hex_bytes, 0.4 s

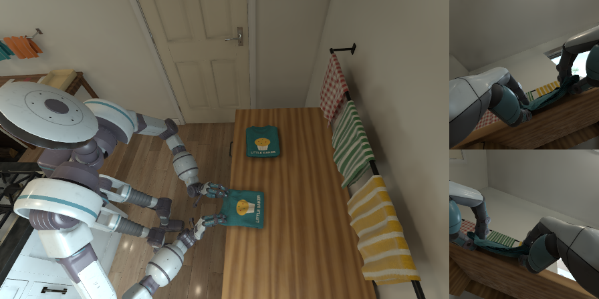R -138 1101 357, 98 1 19, 1 -100 -1, 4, tips 22 47 151, 29 71 154, 6 72 154. L -124 1102 493, 94 0 -33, 0 100 -1, 12, tips 22 -34 154, 29 -63 152, 6 -69 153. Base. Camera 1886, -10 81 58, 99 12 0

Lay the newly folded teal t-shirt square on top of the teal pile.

800800800800800800FFF7FE8168078037F080580080080080F8117D9800800800FFC7FF7EE8017FA8118017FC81F7FF800800800
